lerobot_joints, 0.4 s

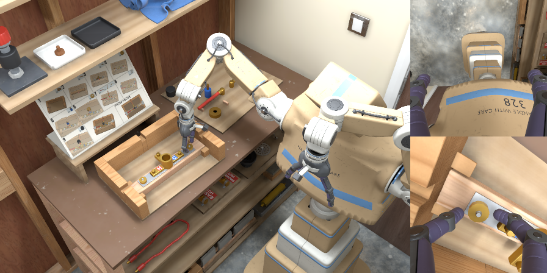R joints 13 118 -30 119 -63 16 87, 216 -548 81, 0 0 -100, 91 42 0, 39, tips 0 -28 146, 0 28 147. L joints 170 -11 -124 76 -66 87 -100, 280 44 395, 0 0 -100, 0 -100 0, 126, tips 0 75 146, 0 -74 147. Torso joints 487. Base. Camera 995 382 1446, -46 -49 -74, -70 72 -4
{"right_j1.pos": 13.1, "right_j2.pos": 117.9, "right_j3.pos": -30.0, "right_j4.pos": 118.6, "right_j5.pos": -62.5, "right_j6.pos": 15.8, "right_j7.pos": 87.3, "right_grip.pos": 31, "right_thumb_x.pos": 0.0, "right_thumb_y.pos": -27.8, "right_thumb_z.pos": 145.9, "right_index_x.pos": 0.0, "right_index_y.pos": 27.7, "right_index_z.pos": 146.8, "left_j1.pos": 169.9, "left_j2.pos": -11.4, "left_j3.pos": -124.4, "left_j4.pos": 75.5, "left_j5.pos": -66.3, "left_j6.pos": 86.6, "left_j7.pos": -100.0, "left_grip.pos": 100, "left_thumb_x.pos": 0.0, "left_thumb_y.pos": 74.6, "left_thumb_z.pos": 146.0, "left_index_x.pos": 0.0, "left_index_y.pos": -74.1, "left_index_z.pos": 146.5, "t1.pos": 486.7, "forward.pos": 0.0, "left.pos": 0.0, "turn_left.pos": 0.0}

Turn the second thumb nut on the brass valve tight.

{"right_j1.pos": 9.5, "right_j2.pos": 121.0, "right_j3.pos": -30.9, "right_j4.pos": 118.9, "right_j5.pos": -56.9, "right_j6.pos": 16.8, "right_j7.pos": 38.6, "right_grip.pos": 31, "right_thumb_x.pos": 0.0, "right_thumb_y.pos": -28.2, "right_thumb_z.pos": 145.9, "right_index_x.pos": 0.0, "right_index_y.pos": 27.8, "right_index_z.pos": 146.7, "left_j1.pos": 169.8, "left_j2.pos": -11.3, "left_j3.pos": -124.2, "left_j4.pos": 75.6, "left_j5.pos": -66.4, "left_j6.pos": 86.4, "left_j7.pos": -99.9, "left_grip.pos": 100, "left_thumb_x.pos": 0.0, "left_thumb_y.pos": 74.6, "left_thumb_z.pos": 146.0, "left_index_x.pos": 0.0, "left_index_y.pos": -74.1, "left_index_z.pos": 146.5, "t1.pos": 487.4, "forward.pos": -0.1, "left.pos": 0.0, "turn_left.pos": 0.0}
